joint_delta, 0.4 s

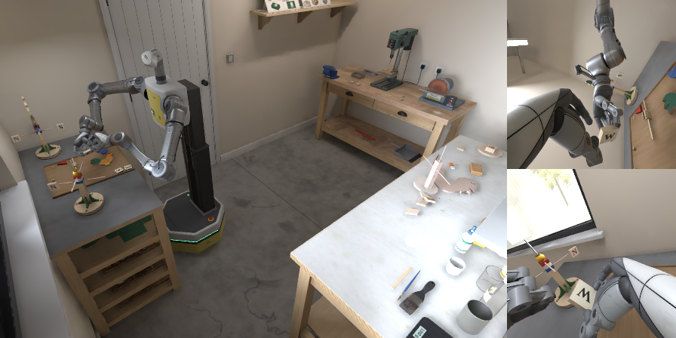R joints 59 63 -85 119 20 -19 129, 586 -55 1051, -15 80 -57, 99 9 -13, 24, tips 15 23 122, 17 78 123, 7 48 68, -11 47 60. L joints 36 43 -61 130 -6 -38 27, 554 -15 1105, 69 -33 -64, -13 82 -56, 12, tips 16 -30 122, 18 -71 124, 7 -47 80, -11 -44 71. Torso joints 824. Base. Camera 750 1804 2081, -50 -63 -59, -78 62 0

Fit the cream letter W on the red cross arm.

R476481535515493465534484t501512498i502488497m500500500r500500500 L500500500500499500500501t500500500i500500500m500500500r500500500 B500500500
